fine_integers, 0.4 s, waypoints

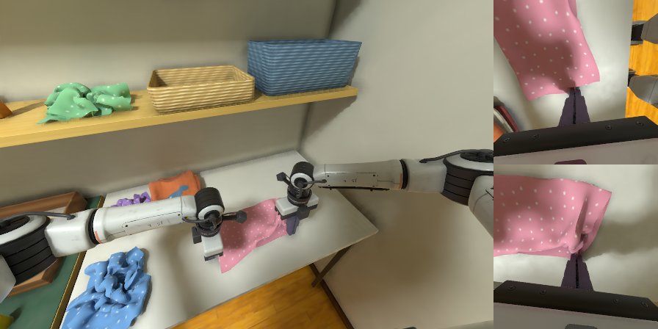R 419 -239 805, -9 -1 -100, 15 -99 0, 3. L 395 54 805, -1 13 -99, -99 -14 0, 2. Base. Head -12 40. Camera 152 -17 1377, 75 -16 -64, -21 -98 0
41903,-23938,80456,31231,2346,-1363,263,39528,5422,80481,-22970,20022,1491,201,0,0,0,-2082,6995

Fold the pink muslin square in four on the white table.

41968,-24045,80756,31245,2252,-1323,92,39448,5511,80479,-22826,20067,1539,387,22,-1,0,-2080,6993
